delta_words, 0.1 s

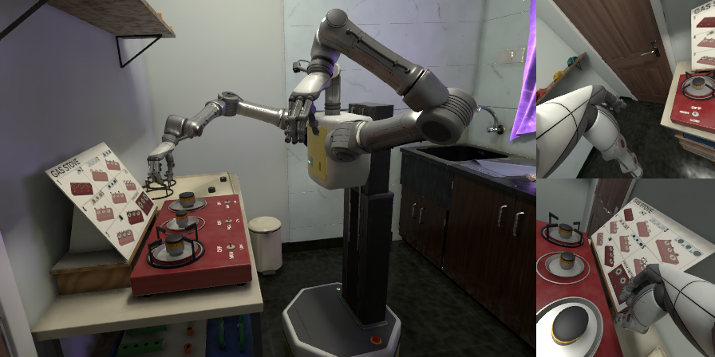R -416 349 1220, 5 99 -12, -58 -7 -82, 24, tips 15 30 134, 25 70 136, 7 70 135, -11 44 71. L 81 128 814, 0 100 0, 53 0 85, 104, tips 9 10 133, 25 -112 135, 6 -113 135, -11 -113 131. Base. Camera 535, -1 28 96, 100 4 0

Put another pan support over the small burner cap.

R left 19 down 11 away 51 tipaway 1 close 1t500499500i500500500m500500500r500500500 L right 0 tipaway 0 B500500500
